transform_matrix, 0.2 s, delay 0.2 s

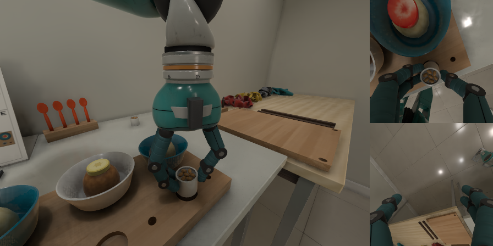R 271 -503 346, 20 -17 -97, -47 85 -25, 112, tips 0 -65 145, 12 64 147, -12 63 147. L 355 82 61, -1 -1 -100, 51 -86 0, 28, tips 0 23 145, 12 -22 146, -12 -23 146. Base. Head 19 22. Camera 196 31 221, 88 31 -37, 33 -94 0
right matrix: -0.860 -0.470 0.199 0.271 -0.503 0.848 -0.170 -0.503 -0.089 -0.246 -0.965 0.346; gripper: 0.112; thumb: 0.000 -0.065 0.145; index: 0.012 0.064 0.147; middle: -0.012 0.063 0.147
left matrix: 0.862 0.507 -0.006 0.355 0.507 -0.862 -0.007 0.082 -0.009 0.003 -1.000 0.061; gripper: 0.028; thumb: 0.000 0.023 0.145; index: 0.012 -0.022 0.146; middle: -0.012 -0.023 0.146
base: 0.000 0.000 0.000
head: 0.336 0.384

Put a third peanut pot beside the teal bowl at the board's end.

right matrix: -0.860 -0.470 0.199 0.271 -0.503 0.847 -0.170 -0.503 -0.089 -0.246 -0.965 0.346; gripper: 0.113; middle: -0.012 0.064 0.147
left matrix: 0.862 0.507 -0.006 0.356 0.507 -0.862 -0.007 0.082 -0.009 0.003 -1.000 0.049; gripper: 0.013; thumb: 0.000 0.015 0.143; index: 0.012 -0.016 0.144; middle: -0.012 -0.017 0.145
head: 0.335 0.384
